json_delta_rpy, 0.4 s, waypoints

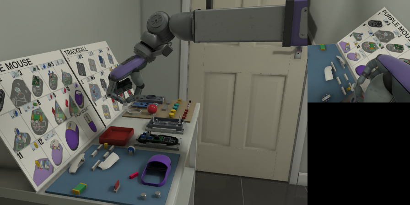R 771 127 143, -2 1 -100, 68 73 -1, 0, tips 18 37 104, 20 57 104, 7 33 70, -8 28 64, -17 31 56. Base. Camera 338 726 371, 48 -83 -29, -87 -50 1

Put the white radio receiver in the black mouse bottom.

{"arm": {"position": {"x": -17.9, "y": -82.6, "z": 1.2}, "rotation": {"roll": 0.1, "pitch": 0.8, "yaw": -15.8}, "thumb": {"thumb_x": 0.8, "thumb_y": 3.7, "thumb_z": -2.5}, "index": {"index_x": 0.6, "index_y": -5.1, "index_z": -2.8}, "middle": {"middle_x": 0.0, "middle_y": 0.0, "middle_z": 0.6}, "ring": {"ring_x": -0.2, "ring_y": 0.1, "ring_z": -1.3}, "little": {"little_x": 0.7, "little_y": 0.0, "little_z": 1.7}}, "base": {"forward": -0.2, "left": 0.1, "turn_left": 0.0}}
